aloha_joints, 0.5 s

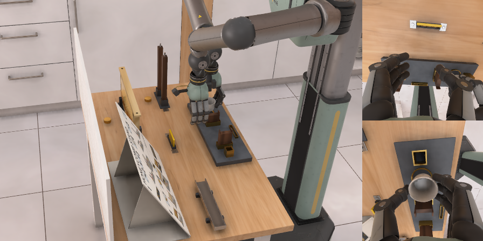R joints 82 21 -121 114 -61 -21 0, 357 -89 79, 0 0 -100, -100 0 0, 51, tips 0 -34 145, 23 28 147, 0 35 147, -23 28 146. L joints 92 15 -120 102 -60 -4 -95, 455 54 133, 0 0 -100, 0 -100 0, 57, tips 0 38 145, 23 -37 147, 0 -37 147, -23 -36 147. Torso joints 852. Base. Camera 962 1574 1266, -23 -78 -59, -96 26 3
[1.611, 0.254, -2.097, 1.776, -1.055, -0.069, -1.650, 0.45, 0.000, 0.038, 0.145, 0.023, -0.037, 0.147, 0.000, -0.037, 0.147, -0.023, -0.036, 0.147, 1.426, 0.371, -2.107, 1.998, -1.073, -0.361, -0.003, 0.41, 0.000, -0.034, 0.145, 0.023, 0.028, 0.147, 0.000, 0.035, 0.147, -0.023, 0.028, 0.146, 0.852, 0.000, 0.000, 0.000]

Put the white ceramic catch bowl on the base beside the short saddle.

[1.611, 0.254, -2.097, 1.777, -1.055, -0.069, -1.649, 0.45, 0.000, 0.038, 0.145, 0.023, -0.037, 0.147, 0.000, -0.037, 0.147, -0.023, -0.037, 0.147, 1.388, 0.359, -2.119, 1.925, -1.045, -0.347, -0.057, 0.29, 0.000, -0.029, 0.144, 0.023, 0.028, 0.146, 0.000, 0.028, 0.146, -0.023, 0.029, 0.146, 0.852, 0.000, 0.000, 0.000]
